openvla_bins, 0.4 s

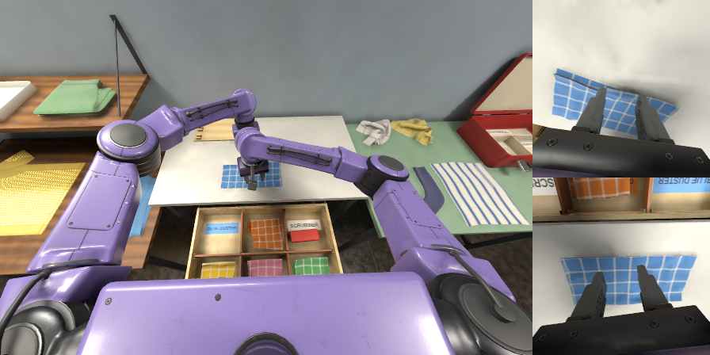R -44 2 660, -2 44 90, -98 17 -11, 46. L -71 -108 728, 3 62 79, 98 -18 11, 43. Base. Camera 750, 0 -53 -85

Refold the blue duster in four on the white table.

124 128 127 130 138 143 124 133 131 125 126 138 144 117 128 128 128
